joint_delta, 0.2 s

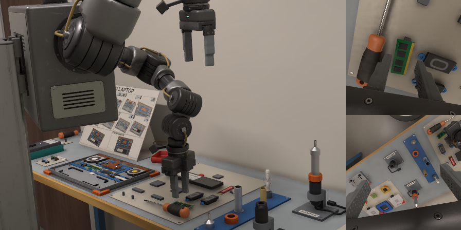R joints 153 13 -126 128 -38 38 -156, 369 -114 1291, 0 0 -100, 0 100 0, 110. L joints 68 17 -108 102 -70 -25 112, 392 118 854, 0 0 -100, 89 46 0, 38. Torso joints 877. Base. Camera -189 -1300 1457, 37 90 -23, 92 -39 -6

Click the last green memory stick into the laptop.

R500499501500500500501500 L491484501472506500491500 B500500500
